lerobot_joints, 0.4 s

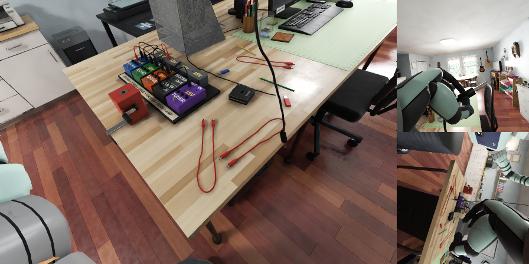R joints 94 124 -79 114 -35 67 29, 443 -370 269, 73 23 -65, -30 95 0, 14, tips 14 21 90, 14 58 92, 5 37 62. L joints 140 81 -63 108 -111 69 -112, 457 78 601, 40 -71 -58, -86 -8 -51, 3, tips 15 -28 90, 16 -48 91, 6 -38 53. Torso joints 165. Base. Head 28 38. Camera 188 31 484, 53 37 -76, 45 -89 -11
{"right_j1.pos": 93.8, "right_j2.pos": 124.4, "right_j3.pos": -79.0, "right_j4.pos": 113.5, "right_j5.pos": -35.2, "right_j6.pos": 66.7, "right_j7.pos": 29.2, "right_grip.pos": 17, "right_thumb_x.pos": 14.2, "right_thumb_y.pos": 20.7, "right_thumb_z.pos": 90.2, "right_index_x.pos": 14.1, "right_index_y.pos": 57.8, "right_index_z.pos": 91.7, "right_middle_x.pos": 5.0, "right_middle_y.pos": 36.6, "right_middle_z.pos": 62.4, "left_j1.pos": 139.5, "left_j2.pos": 80.9, "left_j3.pos": -62.6, "left_j4.pos": 107.7, "left_j5.pos": -111.4, "left_j6.pos": 68.6, "left_j7.pos": -112.1, "left_grip.pos": 3, "left_thumb_x.pos": 14.6, "left_thumb_y.pos": -27.7, "left_thumb_z.pos": 90.3, "left_index_x.pos": 15.7, "left_index_y.pos": -47.9, "left_index_z.pos": 91.1, "left_middle_x.pos": 5.7, "left_middle_y.pos": -38.2, "left_middle_z.pos": 52.7, "t1.pos": 164.7, "forward.pos": 0.0, "left.pos": 0.0, "turn_left.pos": 0.0, "pan.pos": 27.6, "tilt.pos": 38.2}

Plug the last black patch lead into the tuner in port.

{"right_j1.pos": 93.7, "right_j2.pos": 124.4, "right_j3.pos": -79.6, "right_j4.pos": 112.8, "right_j5.pos": -34.8, "right_j6.pos": 67.3, "right_j7.pos": 27.9, "right_grip.pos": 17, "right_thumb_x.pos": 14.1, "right_thumb_y.pos": 20.6, "right_thumb_z.pos": 90.5, "right_index_x.pos": 14.2, "right_index_y.pos": 58.1, "right_index_z.pos": 92.0, "right_middle_x.pos": 5.0, "right_middle_y.pos": 36.6, "right_middle_z.pos": 62.4, "left_j1.pos": 139.9, "left_j2.pos": 79.9, "left_j3.pos": -62.9, "left_j4.pos": 107.3, "left_j5.pos": -112.0, "left_j6.pos": 69.0, "left_j7.pos": -111.7, "left_grip.pos": 0, "left_thumb_x.pos": 16.9, "left_thumb_y.pos": -44.1, "left_thumb_z.pos": 81.4, "left_index_x.pos": 19.4, "left_index_y.pos": -30.9, "left_index_z.pos": 77.1, "left_middle_x.pos": 5.7, "left_middle_y.pos": -37.5, "left_middle_z.pos": 53.3, "t1.pos": 164.8, "forward.pos": 0.3, "left.pos": 103.9, "turn_left.pos": 0.1, "pan.pos": 27.6, "tilt.pos": 38.3}
